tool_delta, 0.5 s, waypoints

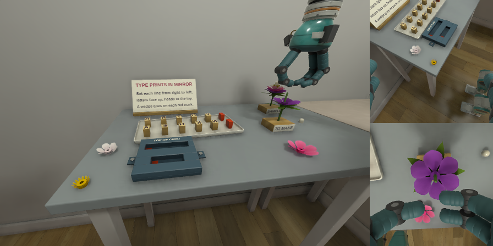R 299 71 372, -1 100 0, 99 1 12, 15, tips 0 -16 129, 12 16 130, -12 16 130. L -299 -33 84, 57 67 46, 58 7 -81, 126, tips 0 75 145, 12 -74 147, -12 -74 147. Base. Head -17 26. Camera 208, 0 44 90, 100 0 0

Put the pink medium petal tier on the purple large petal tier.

R413473557500499470499t500499501i500499500m500499500 L500500500 B500500500 E502498
